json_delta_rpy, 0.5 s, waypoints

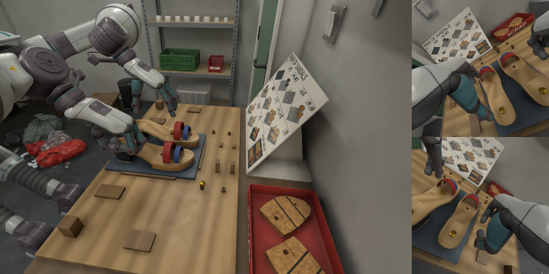R 650 -42 101, 0 1 -100, 100 3 0, 9, tips 24 37 134, 26 79 136, 9 54 93. L 658 161 126, 0 0 -100, -100 -4 0, 102, tips 25 6 154, 28 -124 155, 6 -110 154. Base. Camera 949 -414 463, -15 79 -59, 98 19 0

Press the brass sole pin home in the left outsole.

{"right": {"position": {"x": 0.0, "y": 0.0, "z": -0.1}, "thumb": {"thumb_x": 0.0, "thumb_y": 0.2, "thumb_z": 0.0}, "index": {"index_x": -0.1, "index_y": 0.6, "index_z": 0.3}, "middle": {"middle_x": 0.5, "middle_y": 0.0, "middle_z": -0.5}}, "left": {"position": {"x": -0.1, "y": -0.1, "z": 0.0}, "grip": 1.00, "thumb": {"thumb_x": -3.0, "thumb_y": 8.0, "thumb_z": -2.0}, "index": {"index_x": 1.6, "index_y": -5.5, "index_z": -1.3}, "middle": {"middle_x": 0.0, "middle_y": -20.0, "middle_z": 0.0}}, "base": {"forward": 0.1, "left": 0.0, "turn_left": 0.0}}
